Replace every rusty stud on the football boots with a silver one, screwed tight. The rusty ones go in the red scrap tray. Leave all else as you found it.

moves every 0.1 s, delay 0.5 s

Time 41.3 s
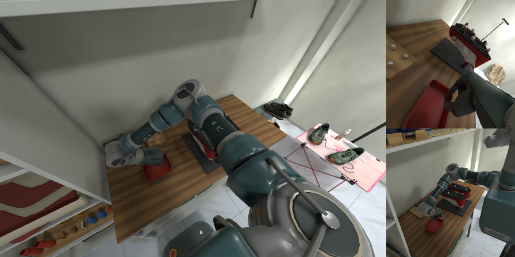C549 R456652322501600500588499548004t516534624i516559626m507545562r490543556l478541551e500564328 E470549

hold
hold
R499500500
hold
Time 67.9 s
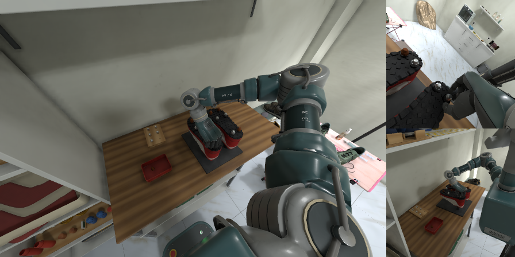C549 R522623331500600500575500434014t516527624i515568625m506543573r490540566l479540558e573549327 E470549

hold
hold
hold
hold
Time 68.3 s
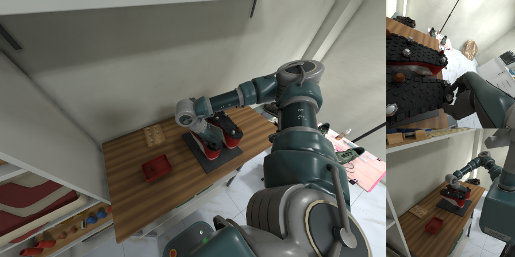C549 R522624331500600500600500503014t516527624i515568625m506543574r490540566l478539559e571548328 E470549

hold
R500500498
hold
hold
hold
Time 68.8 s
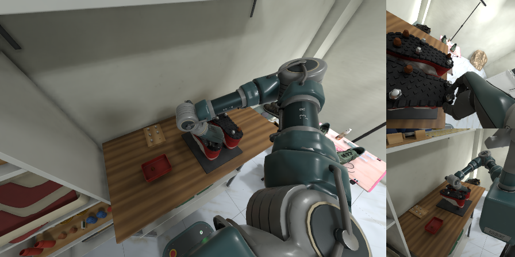C549 R522624331500600500599500516014t516527624i515568625m506543574r490540566l478539559e571547327 E470549

R500500499501498500500t500505500i500496500
R500500499501495500500
R500499499500495500500i500496500
R499499499500497500500t499504500i500495500
Rt499504500i500495500
R499500499500502499500t499499500i500495500
R500499498500505500500t501506498i501494498
R500500498500509500500t502520493i503481493m500500498r500501498l501500498
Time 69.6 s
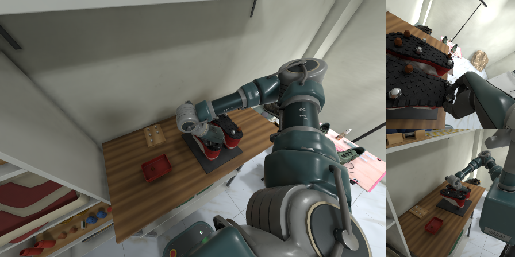C549 R522624331500600500598500519009t516530624i516565625m506543574r490540566l478539559e572547327 E470549

R499500498500518500500t504532486i506471485m500500497r500500497
R499499499500527500500t505535483i507468483m500500497r500500497l501501497
R499499499501538500500t505535483i507468482m500500497r500500497e498502501
R499499499501547500500m500500497r500500497l501501498
